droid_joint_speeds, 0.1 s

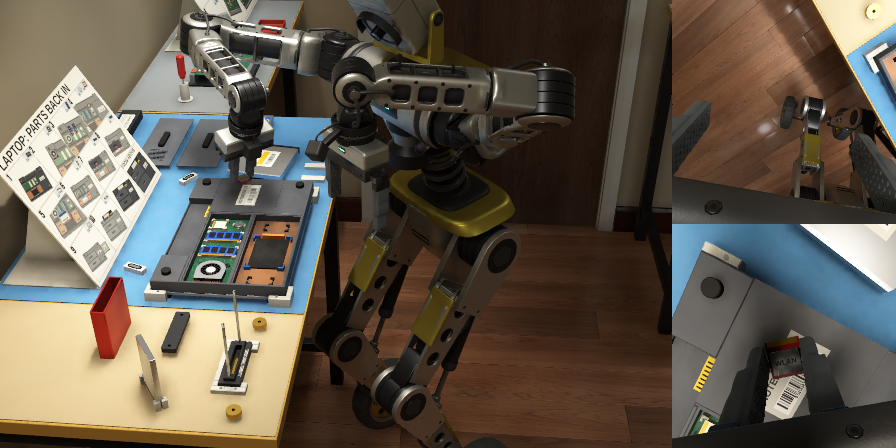R joints 103 44 -98 128 -83 102 -5, 323 -192 80, -1 -29 -96, -100 2 0, 26. L joints -20 129 42 99 129 -97 33, 381 302 270, 0 0 -100, 0 -100 0, 110. Torso joints 348. Base. Camera 1093 1319 1054, -46 -70 -55, -82 57 -3

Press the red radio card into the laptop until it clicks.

[-0.06, -0.31, 0.03, -0.28, -0.37, -0.17, -1.23, 1.00, 0.00, -0.01, 0.00, 0.02, -0.01, 0.02, 0.01, 0.00, 0.007, 0.000, 0.000, 0.00]
